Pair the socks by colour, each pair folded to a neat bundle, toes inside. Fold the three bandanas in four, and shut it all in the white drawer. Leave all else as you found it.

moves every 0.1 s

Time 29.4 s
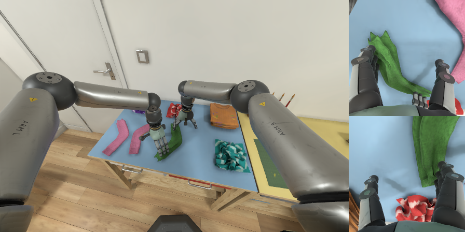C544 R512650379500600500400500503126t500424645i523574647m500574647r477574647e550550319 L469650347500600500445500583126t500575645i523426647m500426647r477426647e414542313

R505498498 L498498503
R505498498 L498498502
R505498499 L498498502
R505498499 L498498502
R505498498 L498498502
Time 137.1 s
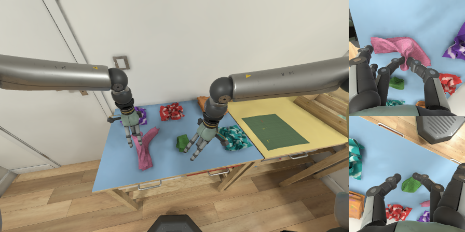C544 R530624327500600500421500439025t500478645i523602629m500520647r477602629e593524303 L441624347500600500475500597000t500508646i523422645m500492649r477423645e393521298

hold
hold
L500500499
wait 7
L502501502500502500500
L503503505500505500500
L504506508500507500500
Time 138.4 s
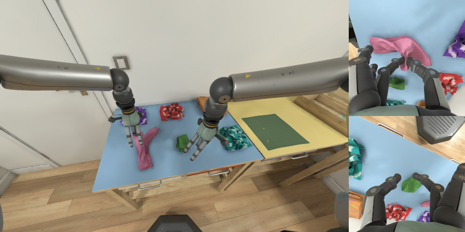C544 R530624327500600500421500439025t500478645i523602629m500520647r477602629e593524303 L442625348500600500478500598000t500508646i523422645m500492649r477423645e394522299

L505508511500509500500
L506510511500510500500
L506510511501510499500
L506509511501510499500e509511509
L506508510500510500500e510514510
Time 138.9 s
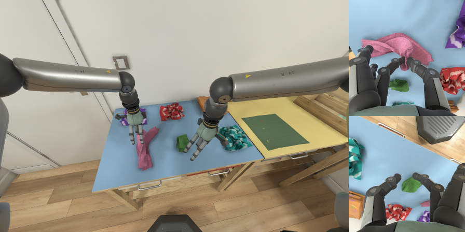C544 R530624327500600500421500439025t500478645i523602629m500520647r477602629e593524303 L445630355501600500497500600000t500508646i523422645m500492649r477423645e399526304

L506509510500510500500e512513510
L507510510501510500500
L507510510501510500500
L507510510500510500500
L507510510501509500500
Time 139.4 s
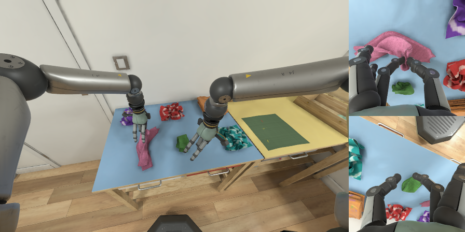C544 R530624327500600500421500439025t500478645i523602629m500520647r477602629e593523303 L449636361500600500516500599000t500508646i523422645m500492649r477423645e406530308

L507510510501509500500e513512508
L507510510500509500500e512516508
L507510509500509500500e513513507
L507511508501509500500e515511507
L507510508501509500500
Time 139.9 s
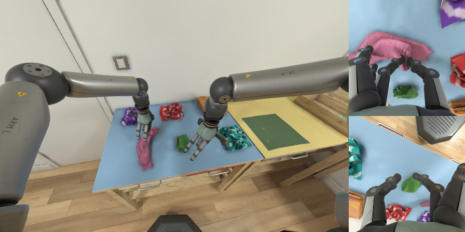C544 R530624327500600500421500439025t500478645i523602629m500520647r477602629e593523302 L453642367500600500533500594000t500508646i523422645m500492649r477423645e413536312

L506511508501508500500
L506511508500507499500e514515506
L506512508500507499500e513519506
L505512508501507500500e513516505
L503510505501505500500
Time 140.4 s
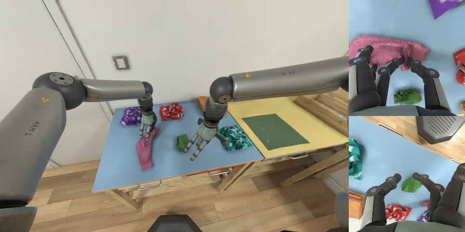C544 R530623327500600500421500439025t500478645i523602629m500520647r477602629e593523302 L456649372500600500546500589000t500508645i523422645m500492649r477423645e419543314

L502507503500504500500
L501503501
hold
hold
hold
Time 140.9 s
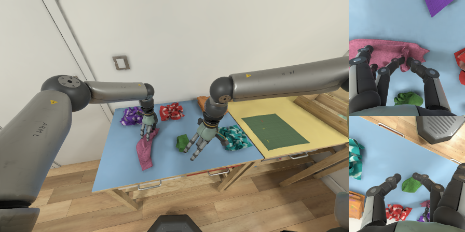C544 R530623327500600500421500439025t500478645i523602629m500520647r477602629e593523302 L456651373500600500549500587000t500508645i523422645m500492649r477423645e421545315

L500499499t500469479m500548461r500499500
Lt500478486i500494497m500537474r500493497
Lt500498496i500486492m500511491r500486492
Lt500512499i500481489m500491497r500484490
Lt500514500i500485490m500488498r500486491
Lt500515501i500489492m500486500r500490493
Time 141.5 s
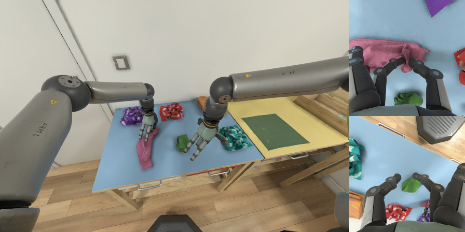C544 R530623327500600500421500439025t500478645i523602629m500520647r477602629e593523302 L456651373500600500549500587011t500515644i523405635m500486646r477406636e421545315

Lt500508501i500493494m500492501r500493495
Lt500503500m500498500r500494496
Lm500501500
Lt500497499m500504499
Lt500493498i500504503m500509497r500502502
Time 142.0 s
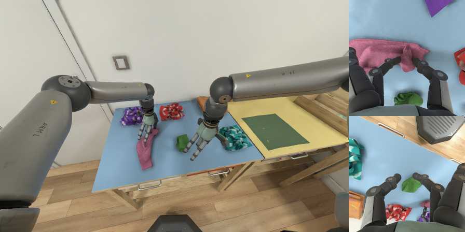C544 R530623327500600500421500439025t500478645i523602629m500520647r477602629e593523302 L456651373500600500549500587024t500522645i523398629m500480646r477399630e421545315

Lt500490497i500506505m500514495r500505504
Li500506505m500510497r500508506
Lt500496500i500506505m500503500r500507505
Lt500499501i500507505m500498502r500507505
Lt500501501i500507504m500497502r500507504
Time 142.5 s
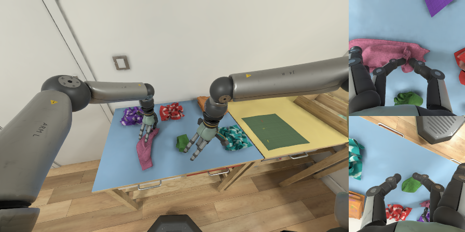C544 R530623327500600500421500439025t500478645i523602629m500520647r477602629e593523302 L456651373500600500549500587005t500514643i523406636m500490643r477408637e421545315

Lt500501501i500507504m500497502r500504503
Li500502501r500501500
Lt500501501i500497499m500498501r500497498
Li500494497m500498501r500495496
Li500494496r500494496
Li500496497r500494496
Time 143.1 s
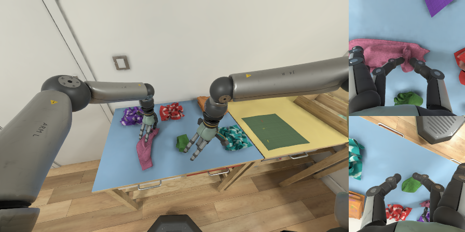C544 R530623327500600500421500439025t500478645i523602629m500520647r477602629e593523302 L456651373500600500549500587011t500515644i523406636m500487646r477407637e421545315

L500499500i500496497
L502500504t500502500i500496497m500497500r500496497
L505501509t500506501i500495496m500493501r500495496
L509501515t500509501i500495496m500492501r500494495
L511500520m500493500e534520503
